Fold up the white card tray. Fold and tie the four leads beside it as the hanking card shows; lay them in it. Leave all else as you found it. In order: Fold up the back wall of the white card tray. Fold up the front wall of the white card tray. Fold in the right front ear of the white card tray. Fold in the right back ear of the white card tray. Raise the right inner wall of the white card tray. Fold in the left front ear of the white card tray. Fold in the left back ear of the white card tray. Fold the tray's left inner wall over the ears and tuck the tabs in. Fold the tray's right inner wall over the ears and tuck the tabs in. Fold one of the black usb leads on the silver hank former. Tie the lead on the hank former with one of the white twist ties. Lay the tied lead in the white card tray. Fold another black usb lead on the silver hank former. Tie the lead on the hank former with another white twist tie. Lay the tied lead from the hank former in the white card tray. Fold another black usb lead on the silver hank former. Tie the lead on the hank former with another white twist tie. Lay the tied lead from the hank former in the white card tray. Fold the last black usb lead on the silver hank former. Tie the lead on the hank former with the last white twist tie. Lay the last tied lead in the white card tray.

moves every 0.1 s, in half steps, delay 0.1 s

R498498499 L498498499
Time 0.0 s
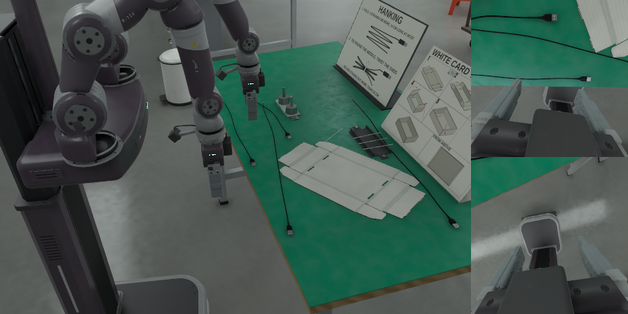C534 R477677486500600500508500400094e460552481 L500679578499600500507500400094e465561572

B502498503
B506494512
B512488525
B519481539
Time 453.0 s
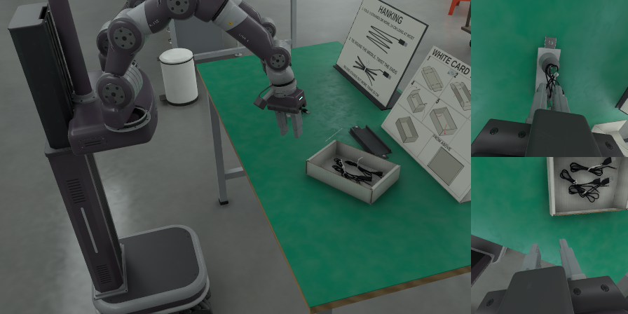C534 R525675537511599497578489438035e463575539 L526687635522598499598478497033e455592634

R457560602504508513505 L423486467512596513516
R457560602504510513500 L420486468512596513500
R458554595504508513500 L417486469512594513515
R471534561504504509500 L415486468512594513500
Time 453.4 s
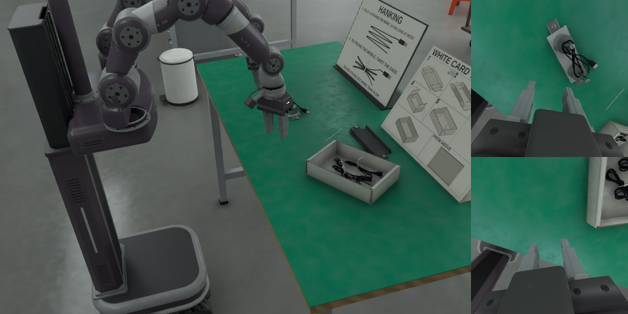C534 R517686555503600498575497433040e467580549 L512685629513599496580487441062e449583631

L417486469512596513516
R496500503 L417486469512596513500
L424486472510590512500
L450490483506558510500
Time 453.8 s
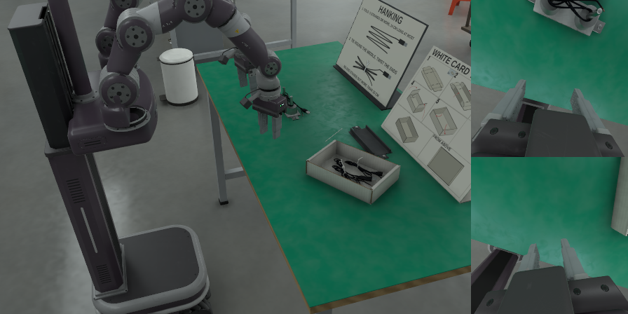C534 R515689560500600500574500433040e467581551 L496682623503600499525498403080e441577627

L479496494
hold
L500500500500500500500
hold
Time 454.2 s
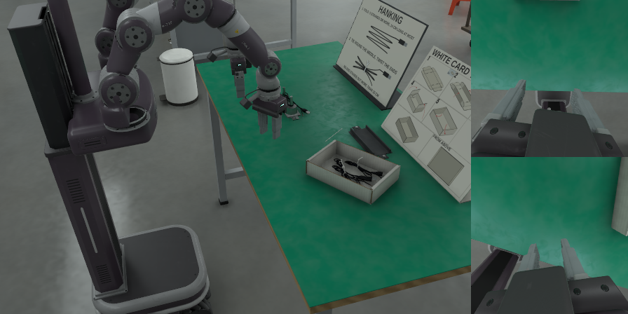C534 R515689560500600500574500433040e467581551 L491682621500600500508500400080e441576626

B501500500
B507501500
L497498501 B518502500
B532503500
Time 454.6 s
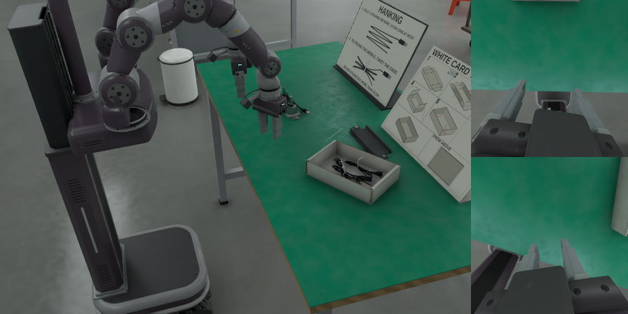C534 R516689561500600500574500433040e470581552 L493681622500600501508501400080e444576627

B544504500
B553505501
R504500502 B558505501
B559505501
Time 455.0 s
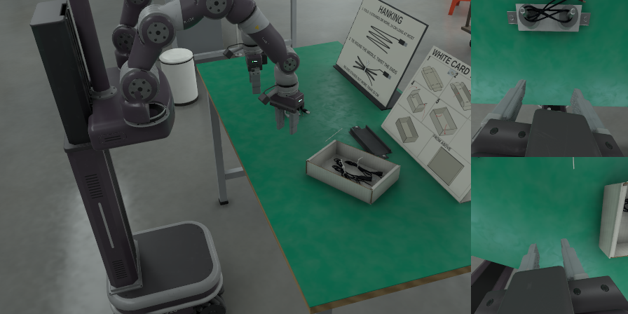C534 R537689569500600500574500433040e490581559 L514682630500600500508500400080e463576634

B557505500
B551505500
B543504500
B531503500
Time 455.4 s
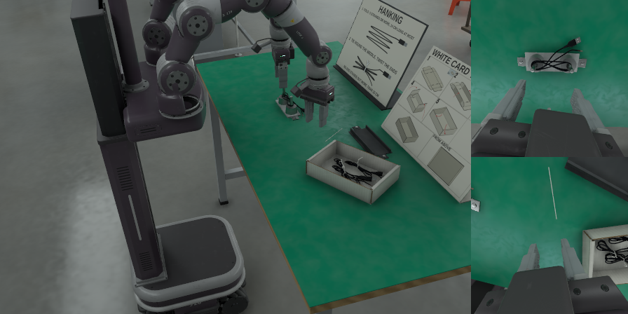C534 R556689575500600500574500433040e510581566 L533682637500600500508500400080e483576642

B518502500
hold
hold
hold
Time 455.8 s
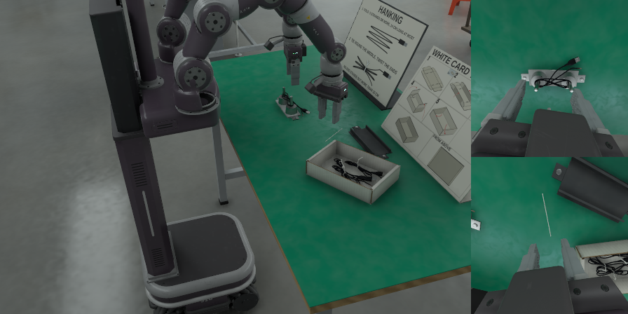C534 R562689578500600500574500433040e514581568 L539681639500600500508500400080e487576643

hold
hold
hold
hold
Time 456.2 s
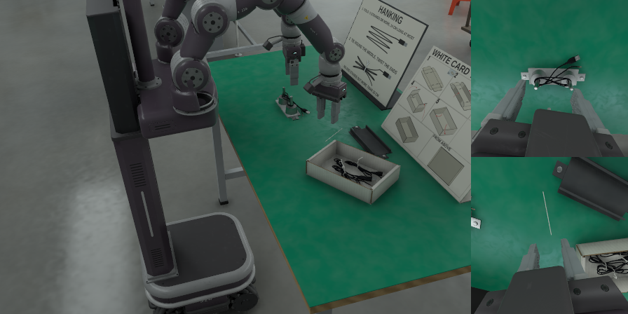C534 R562689578500600500574500433040e515581568 L539682639500600500508500400080e488576643

hold
hold
hold
R496546494497500501473
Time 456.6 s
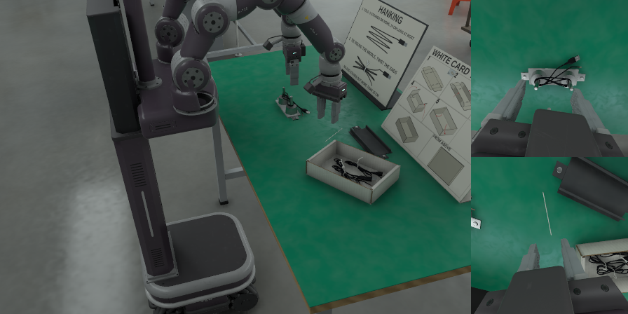C534 R562689578500600500574500433040e515581568 L539681639500600500508500400080e488576643

R495590488495500504500
R494594490
R496566495
R496532498
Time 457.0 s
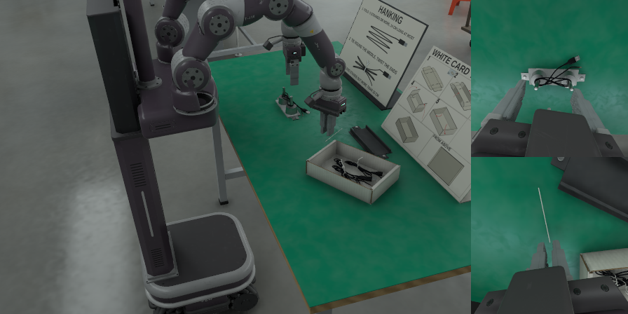C534 R562704576497600498574501433013e522592569 L539682639500600500508500400080e488576643

hold
R497498501
hold
hold
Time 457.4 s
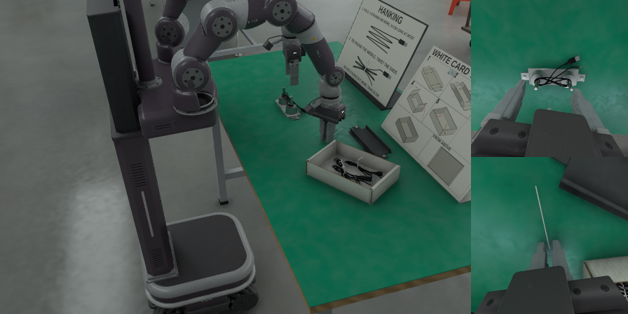C534 R561707576498600498574500433013e522593569 L539682639500600500508500400080e488576643

hold
R499498502
hold
R500498500
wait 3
R497500501
R497502501
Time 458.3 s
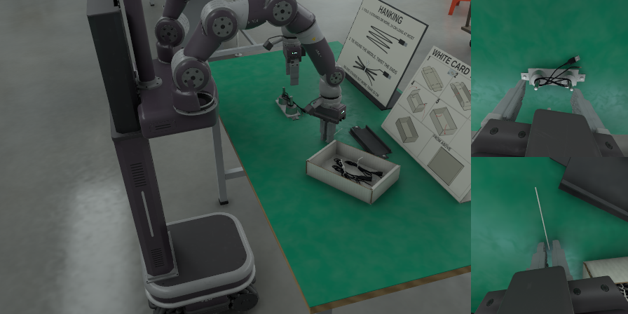C534 R562707576498600498574500433013e522593569 L539682639500600500508500400080e488576643

R497502501
R497502501
R498502499
R498504499
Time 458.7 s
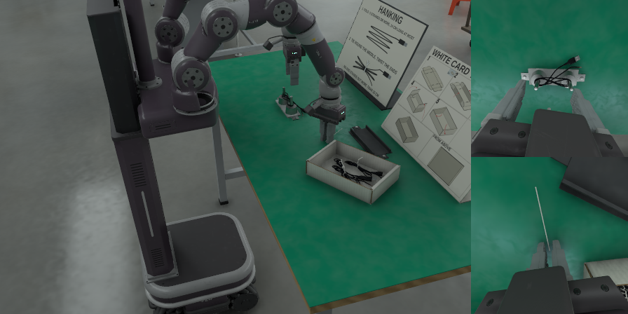C534 R562708576498600498574500433012e523594569 L539681639500600500508500400080e488576643

R498504499500500500487
hold
R497502501
R496502503
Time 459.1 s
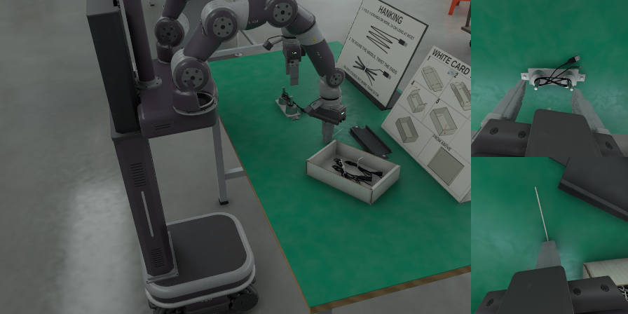C534 R562708576498600498574500433000e523594569 L539682639500600500508501400080e488576643

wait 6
R497498501
R496492503
R493466501
R491442500
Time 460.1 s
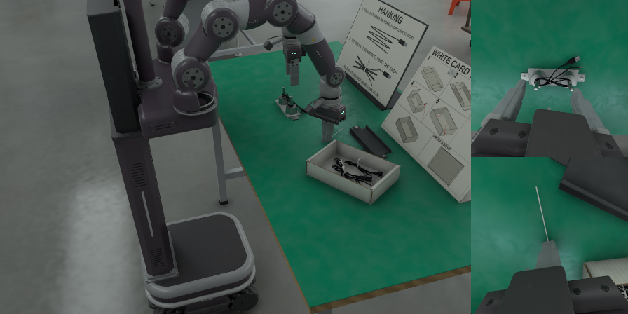C534 R561705576498600498574500433000e521592569 L539682639500600500508500400080e488576643

R494454499
R496480500
hold
hold
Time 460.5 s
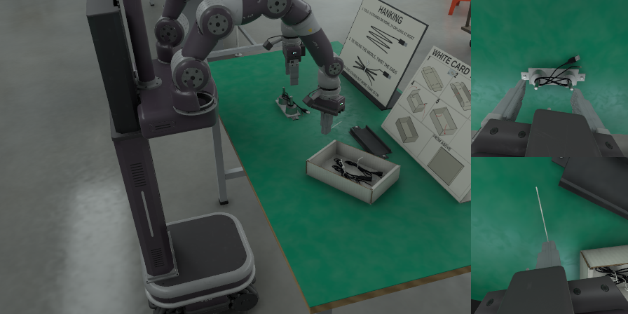C534 R561700576498600498574500433000e519588568 L539681639500600500508500400080e488576643

hold
R498458548503462499500 L483494503500538496485
R500422597504422497500 L470492505500578491475
R502426614505404496500 L462492508503594486500
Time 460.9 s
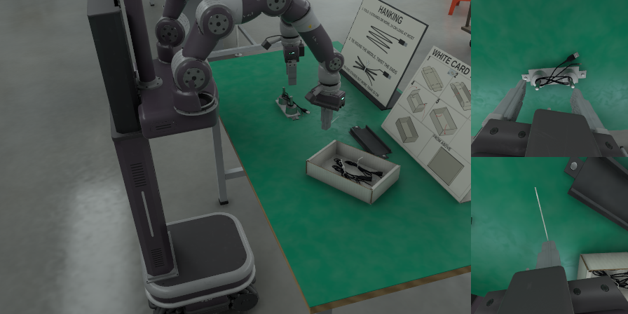C534 R561692585499600499589500455000e516584573 L536681639503600500482501402055e485574644

R509458606503404495500 L464494504505594482495
R521484591504404493500 L469498500508596480500
R530496583502404492500 L471500496511596479503
R532500577503404490500 L470502493515594474500
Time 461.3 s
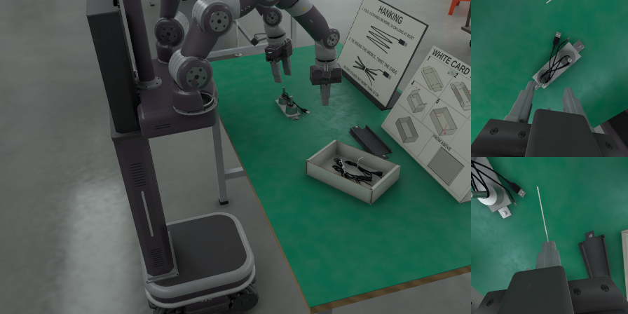C534 R566687607504600501595496530000e514585582 L529681639519598498419514443053e476569644

R531498575501406489500 L469504491519592472509
R520498566501414489500 L471510490522584471500
R510498559501424489500 L474514489521572472500
R505500552500436491500 L479516489518560473508
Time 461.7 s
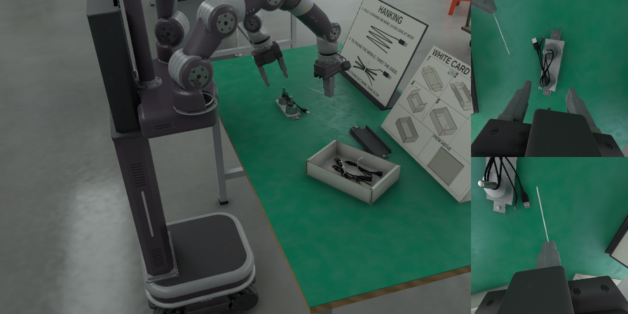C534 R569687620509599505562491578000e516589588 L524683637537593495407537499069e468568644

R500498540499452493500 L485514490513542480500
R494500529500468496500 L490510493510528485500
R496500525500476496500e499506506 L494508495510520489500e489512499
R497502523500476496500 L496508495510518489500e506504496
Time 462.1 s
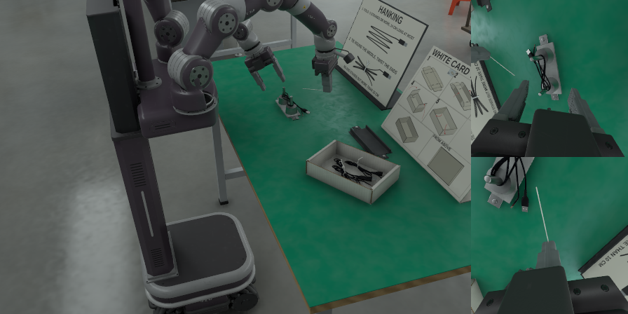C534 R569687626511599506544490589000e515591592 L522685636545589493413546519070e459575645

R495500522499476497500e497506505 L495508497510518489500e515498497
R493500523499476497500e497506510 L496508495508520488500e513502497
R493500523499476497500e499504511 L494506495508520488500
R493502526500474496500 L493508496511520488503
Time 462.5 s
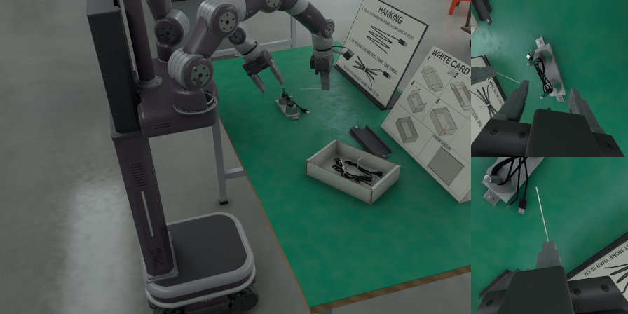C534 R568688631511599507527490596000e514592594 L522687635551585492421551534070e462575644

R491508549498452495500 L498516495521536477500
R485518573496426491500 L502526492533554463500
R479550572495420493500 L506532492539558455500
R478574556493428496500 L510534494542552454500
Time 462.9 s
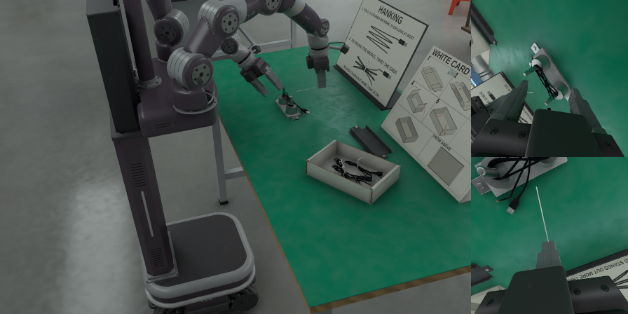C534 R565693643512599509482493598000e514598601 L522692634567574489450555567073e465582643

R485560528494454499500 L507524495529532470500
R494526508 L502508496512514486503
hold
R496498498 L496498498500500500500
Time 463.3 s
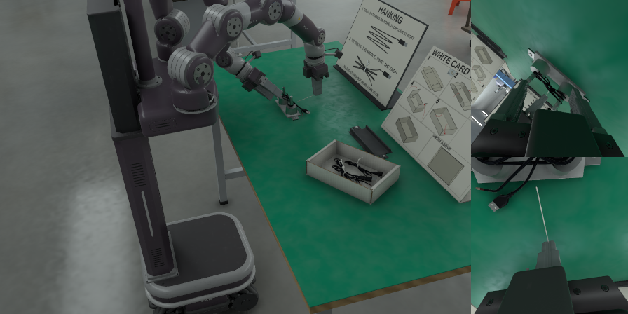C534 R563701647511599509462496593000e514605604 L523695634575565487469551580076e468589643

hold
hold
hold
hold
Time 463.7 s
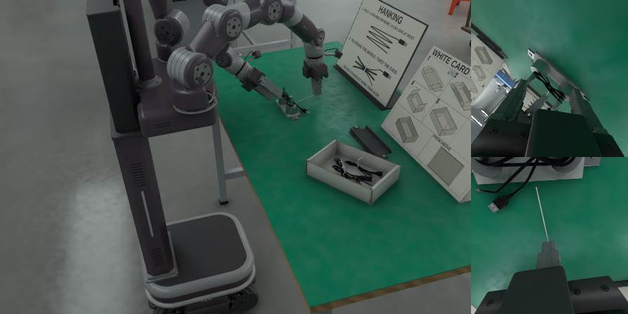C534 R563701647511599509463496593000e514605604 L523695634574566488468551580076e468589643

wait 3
R499498497 L499500497
hold
L499500497
hold
hold
R471504487495498504500 Le490502502
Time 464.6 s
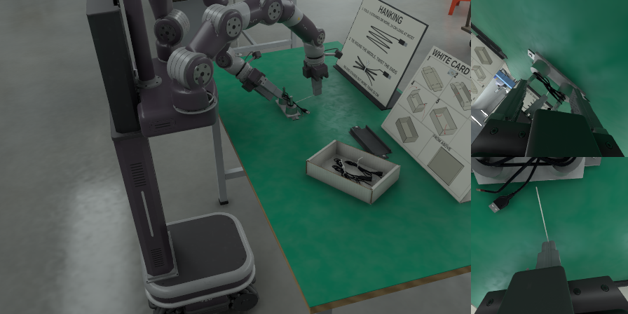C534 R564701647511599509463496593000e514605604 L524695634574566488468551580076e468589643

R440512476492496512500
R429514472489496512500
R432510474490498511500
R437512474493500510500
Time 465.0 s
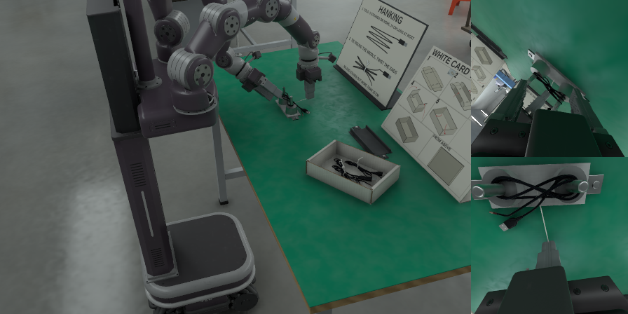C534 R553703643504600503461499592000e511601604 L523695634574566488468551580076e467589643

R446512479495500506500
R466508487
R483506494499500502512
hold
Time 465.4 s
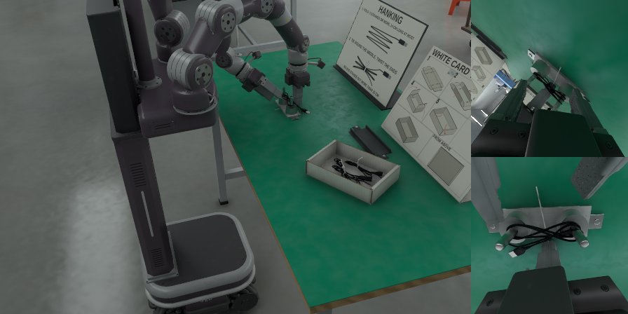C534 R544706639501600500461500592000e508599605 L523695634574566488468551580076e467589643

hold
hold
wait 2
R501498498
R506500501500500500503
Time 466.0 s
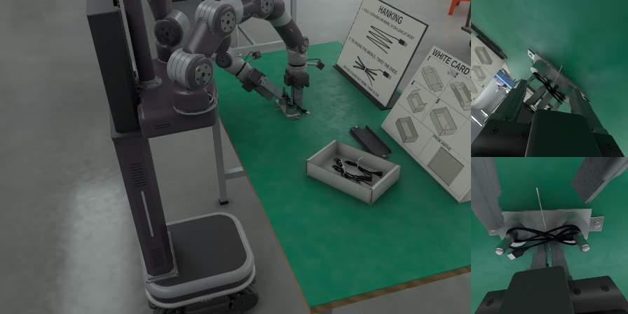C534 R543706639500600500461500592012e509599605 L524695634574566488468551580076e467589643

R512502504500500500503
R510506503
R504508502
R500506500
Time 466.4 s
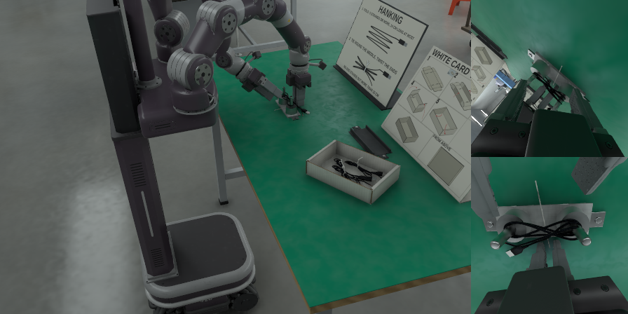C534 R545707640500600500461500592015e510602605 L524695634574566488468551580076e467589643

hold
hold
R498500499500500500485
hold
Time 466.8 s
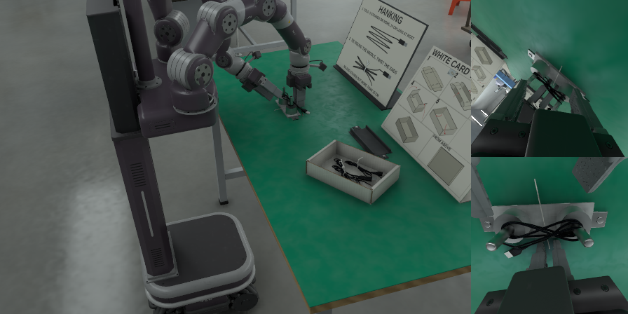C534 R545708640500600500461500592015e510602605 L524695634574566488468551580076e467589643

hold
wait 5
R498498499
R496488498
R496476498
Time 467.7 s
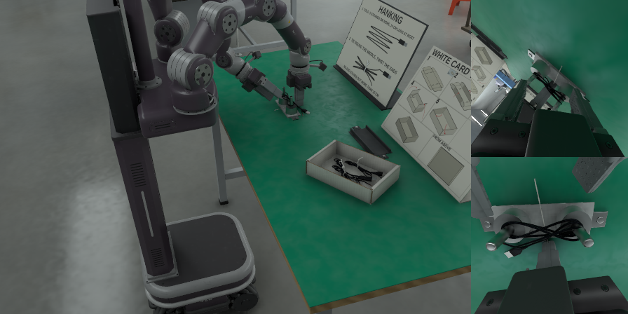C534 R545708640500600500461500592000e510601605 L524696634574566488468551580076e467589643

hold
R498492499
hold
hold
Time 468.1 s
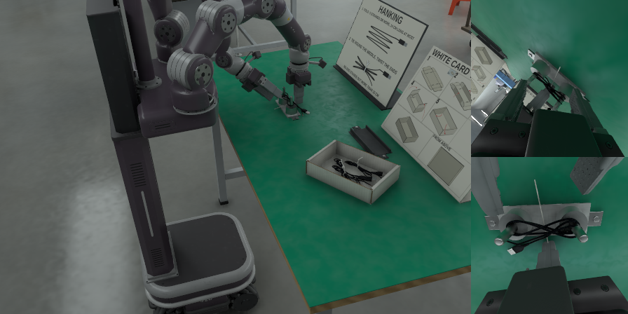C534 R545705640500600500461500592000e509600605 L524695634574566488468551580076e467589643

L503510499501500503468e514506498
L506524501502500505460e533512497
R499498497 L511530501501500507460e543516495
Re502500501 L512530499501500507478e544518493
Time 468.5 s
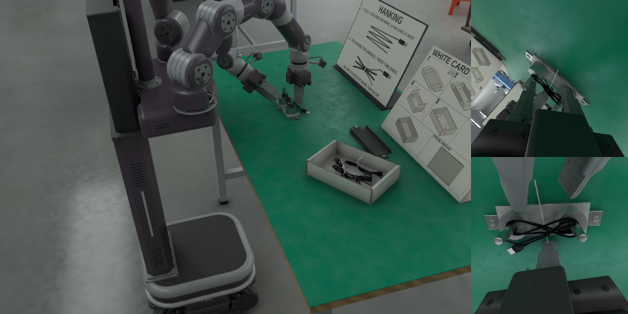C534 R545705640500600500461500592000e509600605 L525699634573568488467550580023e472592642

L517528497e534522495
L521526495e530526495
L515514497e518518496
Le508506497
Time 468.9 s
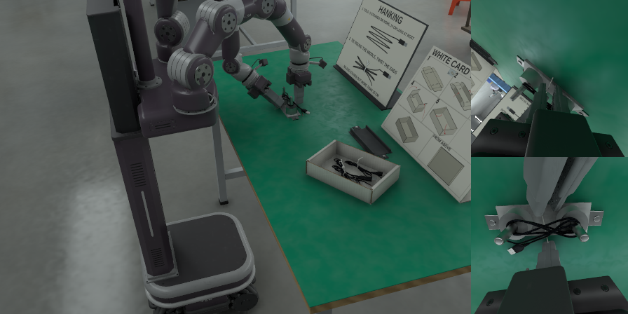C534 R545705640500600500461500592000e509600604 L529705633571570488465549580014e478596641

L500500500500500500486
L498500499
hold
hold
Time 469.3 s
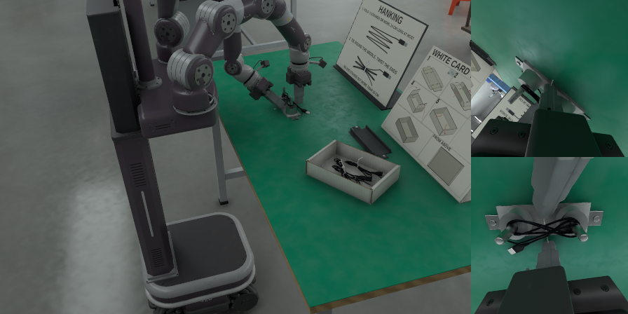C534 R545705640500600500461500592000e509600604 L529705633571570488465549580000e479596641

hold
L496496498
L495496497
hold
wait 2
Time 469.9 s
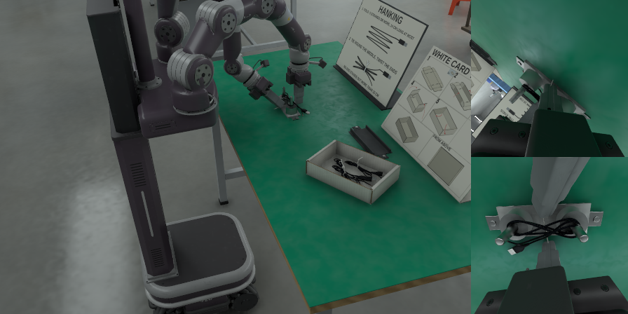C534 R545705640500600500461500592000e509600604 L529705633571570488465549580000e479596641

R498496499501502498500 L496494500503502499500
L494490499
R496494498500502500500 L496488500493494501500
R497492496500502500500 L496490500483484503500
R497488496 L497492501470470502500
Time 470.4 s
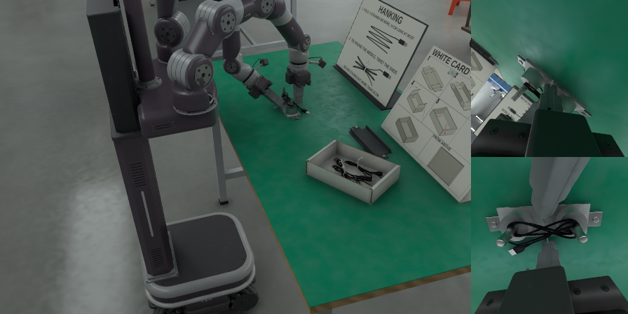C534 R545704639500600500462500593000e509599604 L528703633571569488463551578000e477594642

R496486498 L499494502460462504500
R496486498501500498500 L499496502452456507500
R496488498 L499496502450454506500
R496488498 L497498501450454506500
